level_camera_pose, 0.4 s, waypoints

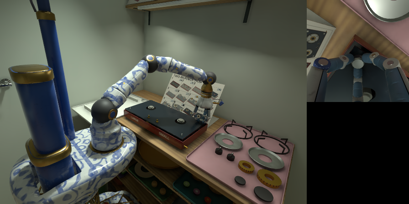R 307 440 810, 1 100 0, -62 0 -78, 19, tips 0 -18 146, 16 9 146, -15 9 147. Base. Camera 527, 2 38 92, 100 -4 0
R577610453501600500438500422019t500500500i500500500m500500500 B500500500

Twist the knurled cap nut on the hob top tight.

R577609453501600500419500441022t500499500i502501500m498501500
